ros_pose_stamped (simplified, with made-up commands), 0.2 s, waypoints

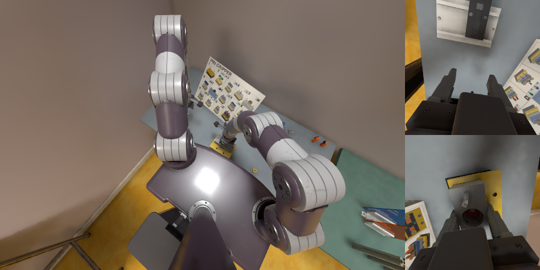R 308 90 79, 0 0 -100, -100 1 0, 56. L 325 380 148, 1 1 -100, 100 -1 1, 65. Base. Camera -11 35 915, 31 22 -92, 57 -82 0
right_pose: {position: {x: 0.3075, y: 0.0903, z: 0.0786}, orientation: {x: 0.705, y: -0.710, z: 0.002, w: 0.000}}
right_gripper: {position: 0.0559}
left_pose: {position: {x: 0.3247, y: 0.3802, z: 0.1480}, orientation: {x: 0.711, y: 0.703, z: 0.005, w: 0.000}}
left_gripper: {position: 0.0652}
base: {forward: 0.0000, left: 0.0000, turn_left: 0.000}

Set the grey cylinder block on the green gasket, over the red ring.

right_pose: {position: {x: 0.3084, y: 0.0912, z: 0.0788}, orientation: {x: 0.705, y: -0.710, z: 0.002, w: 0.001}}
right_gripper: {position: 0.0709}
left_pose: {position: {x: 0.3247, y: 0.3803, z: 0.1480}, orientation: {x: 0.711, y: 0.704, z: 0.005, w: 0.000}}
